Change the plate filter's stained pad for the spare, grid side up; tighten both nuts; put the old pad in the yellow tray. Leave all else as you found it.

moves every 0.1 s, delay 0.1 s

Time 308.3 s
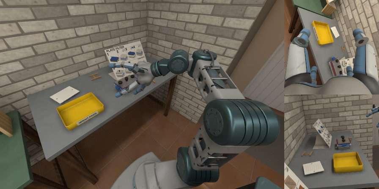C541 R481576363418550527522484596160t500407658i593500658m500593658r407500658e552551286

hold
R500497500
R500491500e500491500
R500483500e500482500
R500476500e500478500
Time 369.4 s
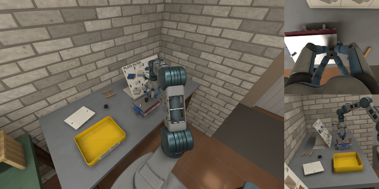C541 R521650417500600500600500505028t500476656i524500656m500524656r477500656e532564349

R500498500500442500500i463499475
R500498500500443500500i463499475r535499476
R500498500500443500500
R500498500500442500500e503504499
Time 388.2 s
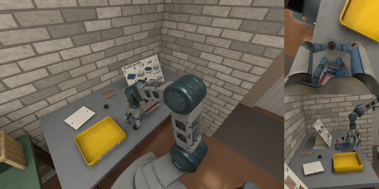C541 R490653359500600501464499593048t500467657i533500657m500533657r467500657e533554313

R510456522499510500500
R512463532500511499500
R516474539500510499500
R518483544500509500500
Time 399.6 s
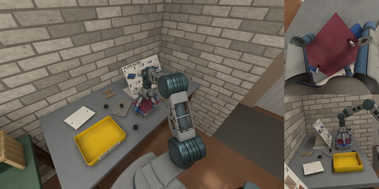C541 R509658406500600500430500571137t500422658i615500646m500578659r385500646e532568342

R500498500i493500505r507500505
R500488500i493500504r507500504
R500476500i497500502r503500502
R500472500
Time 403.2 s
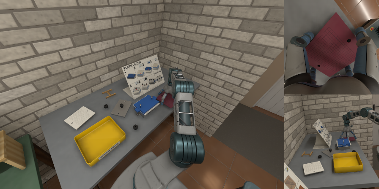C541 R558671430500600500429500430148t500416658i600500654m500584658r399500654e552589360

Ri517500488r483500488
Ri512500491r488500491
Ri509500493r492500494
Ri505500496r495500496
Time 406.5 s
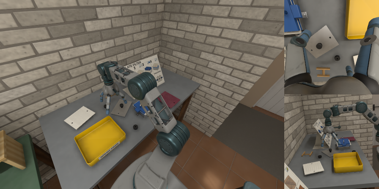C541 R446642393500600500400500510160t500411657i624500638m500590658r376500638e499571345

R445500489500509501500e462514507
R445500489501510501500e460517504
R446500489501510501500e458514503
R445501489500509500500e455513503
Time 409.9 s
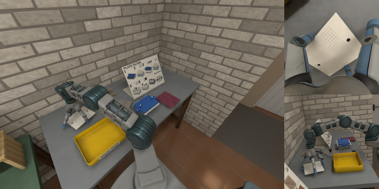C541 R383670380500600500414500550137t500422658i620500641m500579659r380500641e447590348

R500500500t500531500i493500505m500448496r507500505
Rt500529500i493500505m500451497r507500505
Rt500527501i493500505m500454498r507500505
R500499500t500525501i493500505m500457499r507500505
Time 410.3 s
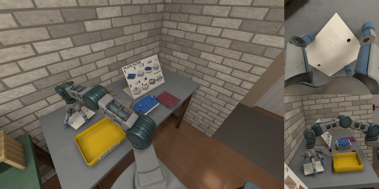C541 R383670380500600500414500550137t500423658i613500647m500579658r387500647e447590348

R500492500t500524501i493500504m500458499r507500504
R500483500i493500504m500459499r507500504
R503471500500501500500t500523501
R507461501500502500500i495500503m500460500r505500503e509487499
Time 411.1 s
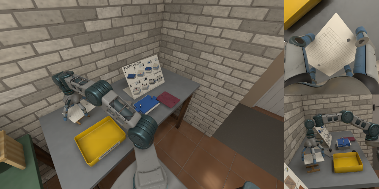C541 R390649381499600500416499554137t500423658i600500655m500579658r400500655e454581347

R549483510500503499500i498500501r502500501
R552489511499503500500t500521502m500464501
R552495510499503500500
R553498510499503499500t500520502m500465501
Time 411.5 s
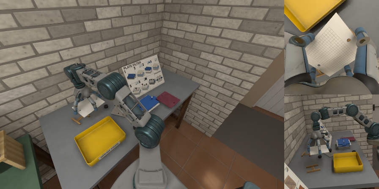C541 R410641385499600501418499558137t500423658i598500656m500579658r402500656e471571346

R552500510500503499500
R552500511t500522501m500463500e538491497
R553500510499502500500e538492498
R553500510499503500500e536492497
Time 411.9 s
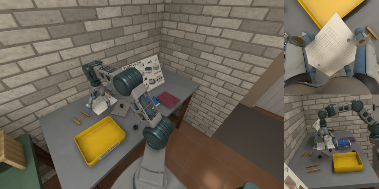C541 R433641390499600501421499561138t500422658i597500656m500579658r403500656e489565345

R552500510500503499500
R552500510500503499500t500521502m500464501
R552499510500503500500m500465501
R553499511500503500500
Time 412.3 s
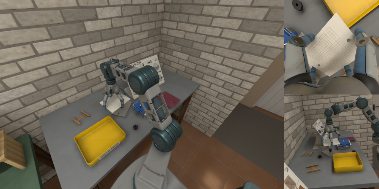C541 R455641394499600501423499564137t500423658i597500656m500579658r403500656e504562343

R552500511500503499500
R552500511499503499500
R552500511
R553500510500502500500
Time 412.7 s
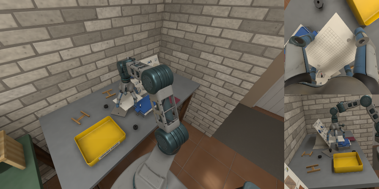C541 R478641399500600500426499567138t500422658i597500656m500579658r403500656e517559340

R552501510500503500500
R551503510500503499500e523503498
R544505509500503499500
R535508506
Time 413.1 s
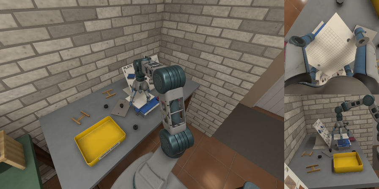C541 R500641404499600500428500570137t500423658i597500656m500579658r403500656e527559339

R519512504500501500500
R506515502500501500500
R501510500
hold
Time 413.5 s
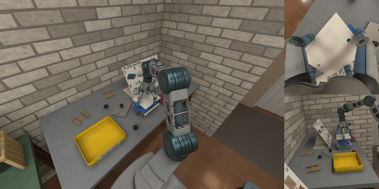C541 R510646406499600500430500571138t500422658i597500656m500579658r403500656e531560340

hold
hold
R498501501
R497502502
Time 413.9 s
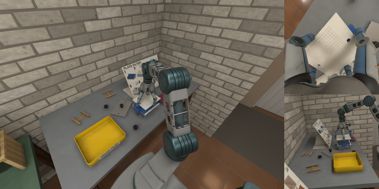C541 R510647406499600500430500571138t500422658i597500656m500579658r403500656e531560340

R498504501
R500507500
R500508500
R500507500
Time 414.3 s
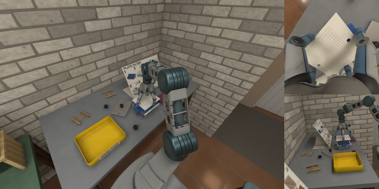C541 R509649406500600500430500571138t500422658i597500656m500579658r403500656e531561341

R500504500
hold
hold
R500506500
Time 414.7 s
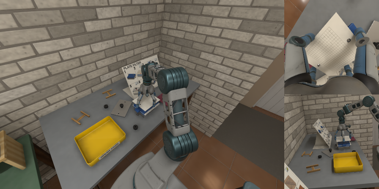C541 R509651406499600500430500571138t500422658i597500656m500579658r403500656e530561342

R500512500
R499514500
R499512500t500517502m500473502
R500507500t500506501m500491501
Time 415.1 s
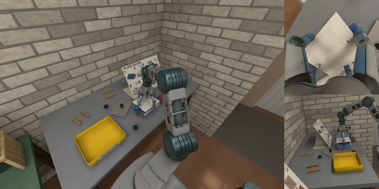C541 R509655406500600500430500571138t500422658i597500656m500579658r403500656e530562343

Rt500499500m500501500
Rt500497500m500503500
Rt500495500m500505500
Rt500492500i511500494m500507500r489500494
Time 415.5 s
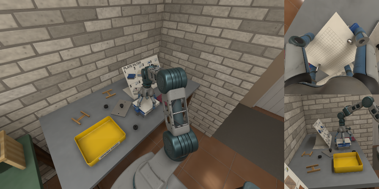C541 R509657406500600500430500571142t500420657i597500656m500581658r403500656e530563343

Ri514500492m500505500r486500492
Rt500497500i525500483m500502500r474500482
Ri517500488r482500488
Ri513500490r488500490
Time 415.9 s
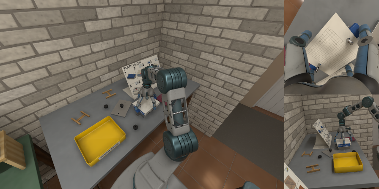C541 R509657406500600500430500571156t500412657i611500649m500587658r389500649e530563343

Rr495500496
Rm500500499
Ri501500499r499500499
R500498500r499500499
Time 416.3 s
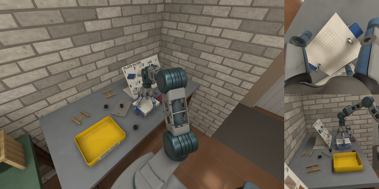C541 R509657406499600500430500571154t500413658i624500639m500587658r377500639e530563343

R500486500
R500474500
R500471500
R499475500
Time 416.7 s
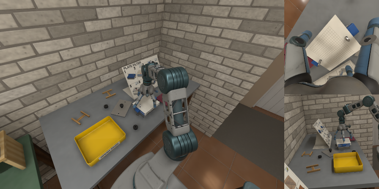C541 R509650406499600500430499571155t500413658i624500638m500587657r376500638e530561342

R499486500
R500495500
hold
hold
hold
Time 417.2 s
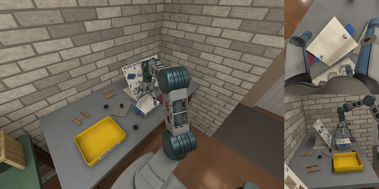C541 R509645406499600500430500571155t500413658i624500638m500587657r376500638e531560340

hold
hold
R499501500
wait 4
Rt500499500i496500503m500501500r504500503
Rt500497500i487500510m500503500r513500510
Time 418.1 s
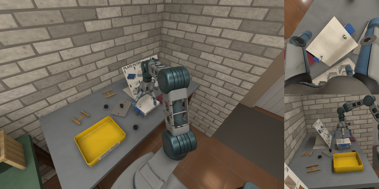C541 R509645406499600500430500571155t500413658i624500638m500587657r376500638e530560340

Rt500495500i477500516m500506501r523500516
Rt500495500i474500515m500506500r526500515
Ri480500511m500504500r520500511
hold
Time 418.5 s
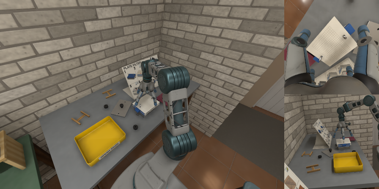C541 R509645406499600500430500571160t500407657i601500654m500593657r399500654e531560340

hold
hold
R482495500500503500500t500506500i494500500m500493500r506500500
R462492500500505500500t500512500i488500500m500487500r512500500
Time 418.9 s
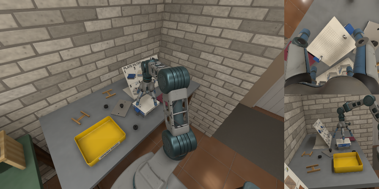C541 R508645406499600500430500572160t500407657i593500658m500594657r406500658e530560340

R448494500500506500500t500512500m500488500r512500500
R444497500500507500500t500511500i489500500m500489500r511500500
R443499500500507500500t500511500i489500500m500488500r511500500e471508512
R442502500500507500500t500511500i489500500m500488500r511500500
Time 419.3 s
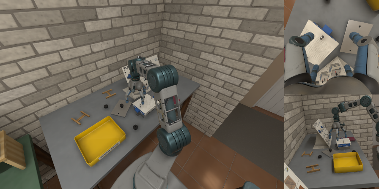C541 R486642406500600500438500578139t500421658i580500658m500579658r420500658e521560343

R443508499500508500500t500511500i489500500m500489500r511500500
R446514500500508500500t500511500i489500500m500489500r511500500
R460521500500507501500t500511500i489500500m500488500r511500500
R476525500501505501500t500511500i489500500m500488500r511500500
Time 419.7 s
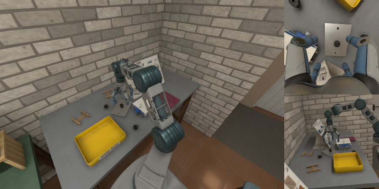C541 R463647405500600500447501585111t500435658i567500658m500566658r433500658e507564349

R491517500501503501500t500511500i489500500m500488500r511500500
R497506500t500512500i489500500m500488500r511500500
Rt500512500i488500500m500488500r511500500
Rt500512500i488500500m500488500r512500500
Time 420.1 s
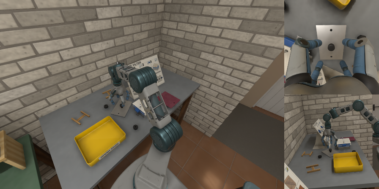C541 R458652406500600500451499587084t500449658i555500658m500552658r446500658e502567351

Rt500513500i488500500m500488500r512500500
Rt500511500i487500500m500487500r513500500
Rt500506500i487500500m500494500r513500500
Rt500504500i494500500m500494500r506500500
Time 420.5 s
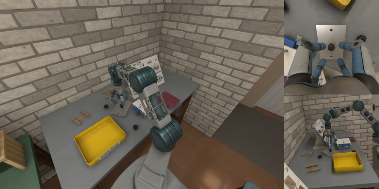C541 R458652406499600500451499587055t500464658i541500658m500538658r459500658e502567351

Rt500502499i498500499m500498499r502500499
Rt500505499i494500498m500492498r506500498
R501502500t500501500i497500500m500498500r502500500
R501511500t500499500i498500500r502500500
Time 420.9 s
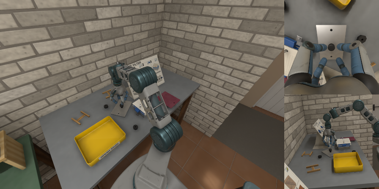C541 R459652406499600500451499587046t500468657i534500657m500533657r466500657e502567351

R501521500499500499500
R501523500
R501521500
R501517500
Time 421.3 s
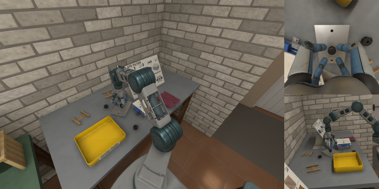C541 R459661405500600499451501587048t500466657i533500657m500533658r467500657e501569353

R500515500
R499509500
R500503500
hold
